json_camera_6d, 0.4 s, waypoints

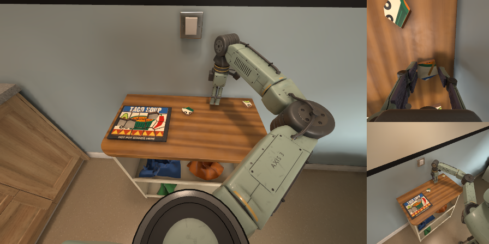R 158 -123 693, -1 67 74, 15 -74 66, 49. Base. Camera 1341, 0 -66 -75
{"arm": {"position": [0.158, -0.123, 0.693], "rotation": [-0.989, -0.114, 0.092, 0.146, -0.736, 0.661], "gripper": 0.049}, "base": [0.000, 0.000, 0.000]}

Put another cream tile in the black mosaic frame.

{"arm": {"position": [0.057, -0.108, 0.664], "rotation": [-0.958, 0.209, -0.196, -0.286, -0.716, 0.636], "gripper": 0.045}, "base": [0.000, 0.000, 0.000]}
